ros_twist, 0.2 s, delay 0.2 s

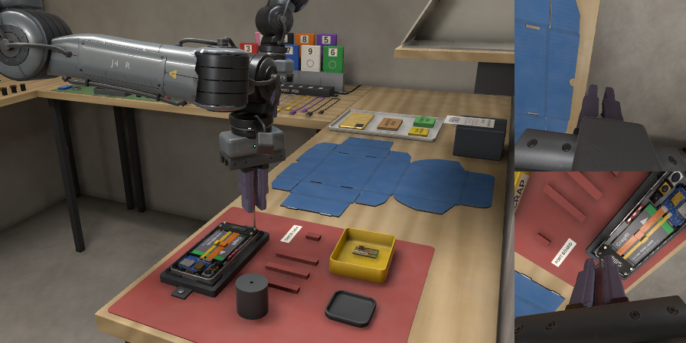R 412 -111 76, 0 0 -100, -63 -77 0, 12. L 269 248 126, 0 -17 -99, -100 -1 0, 10. Base. Camera 754 -761 426, -42 83 -37, 89 45 -2

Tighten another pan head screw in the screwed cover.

right_twist: {linear: {x: 0.003, y: 0.002, z: 0.000}, angular: {x: 0.00, y: 0.00, z: 1.66}}
right_gripper: {position: 0.000}
left_twist: {linear: {x: 0.000, y: 0.000, z: 0.000}, angular: {x: 0.00, y: 0.00, z: 0.00}}
left_gripper: {position: 0.010}
cmd_vel: {linear: {x: 0.000, y: 0.000}, angular: {z: 0.00}}
